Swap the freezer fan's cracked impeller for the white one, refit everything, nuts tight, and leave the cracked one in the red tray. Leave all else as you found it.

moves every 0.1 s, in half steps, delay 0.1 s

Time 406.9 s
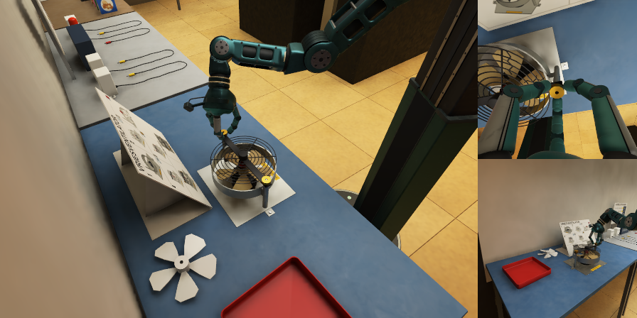C547 R480644421500600501528499596027t500478652i519511652m481511653e551590437

R502500499501618502500t500503501i496498500m503498500
R501500497501610502500t500504500
R500498500501572502500t500506500i495497500m504497500
R500498500500522500500i499500500m501500500
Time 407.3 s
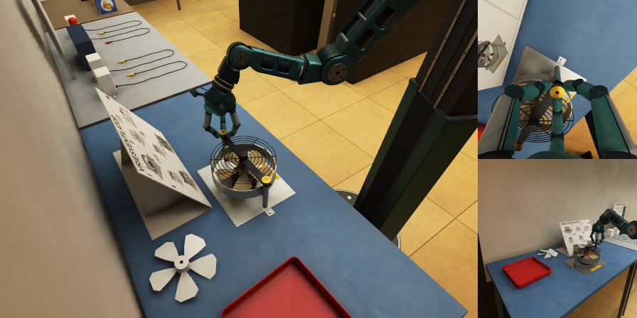C547 R480644421500600500589500545025t500479653i518510653m482510652e561597433

R500500500502460499500t500505500
R500502500502412499500t500503498i494496497m506497497
R501502502500388500500t500506496i489493494m510494495
R501500502500382500500t500508495i486492493m513493494
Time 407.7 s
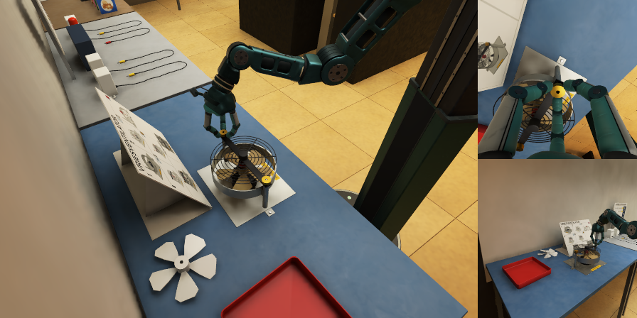C547 R480644421500600501580499560022t500482653i517510653m482510653e559596434

R500500500499382498500t500509496m513493494
R499498498499382498500t500510495i486492493m513493493
R498498501499384498500m513493493
R498498501497392499500
